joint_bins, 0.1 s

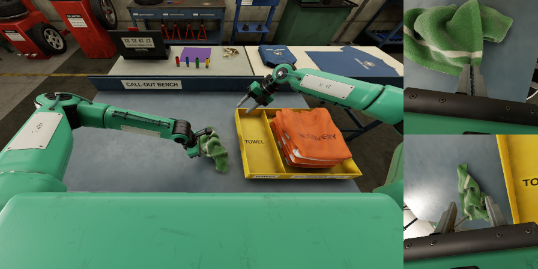R joints 84 53 -93 98 -71 62 -132, 604 -208 1021, 0 51 -86, -18 -84 -50, 50. L joints 77 30 -109 117 65 -51 5, 428 -2 882, 2 -38 -92, -100 -3 -1, 4. Torso joints 717. Base. Head 0 56. Camera 127 -1 1496, 56 0 -83, 0 -100 0

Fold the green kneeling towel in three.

128 128 128 128 128 128 128 117 134 131 128 131 137 126 116 0 128 128 128 128 128 128
